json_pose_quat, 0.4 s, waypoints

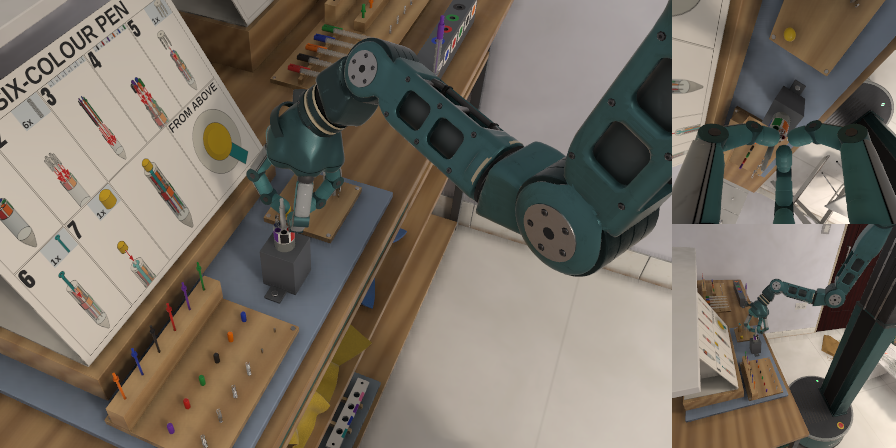R 478 -99 125, 10 19 -98, -99 -5 -11, 12, tips 0 -15 136, 12 7 136, -12 7 136. Base. Camera 146 419 760, 32 -61 -73, -89 -46 0
{"arm": {"position": [0.478, -0.099, 0.125], "rotation": [0.103, -0.723, 0.682, 0.031], "gripper": 0.012, "thumb": [0.000, -0.015, 0.136], "index": [0.012, 0.007, 0.136], "middle": [-0.012, 0.007, 0.136]}, "base": [0.000, 0.000, 0.000]}

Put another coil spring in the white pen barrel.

{"arm": {"position": [0.459, -0.104, 0.157], "rotation": [0.092, -0.776, 0.623, 0.025], "middle": [-0.013, 0.007, 0.136]}}
